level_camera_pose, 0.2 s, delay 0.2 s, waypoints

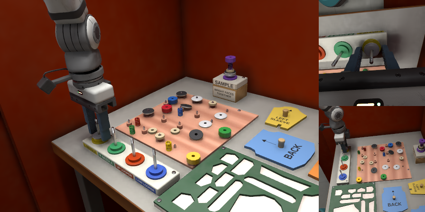R -168 335 562, 0 100 0, -71 0 71, 41. Base. Camera 368, -4 45 89, 100 9 0
R458584390500600500429500571041 B500500500

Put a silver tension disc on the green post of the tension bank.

R458575391500600500429500570041
